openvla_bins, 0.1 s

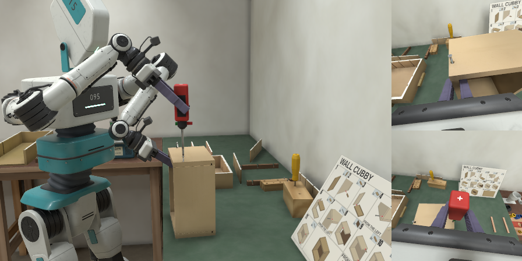R -34 -69 1165, 73 67 14, 1 19 -98, 42. L -51 135 1389, 82 52 24, 16 19 -97, 15. Base. Camera 577, -2 -98 -20

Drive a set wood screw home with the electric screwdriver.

129 128 128 128 128 128 3 128 128 128 128 128 128 0 128 128 128
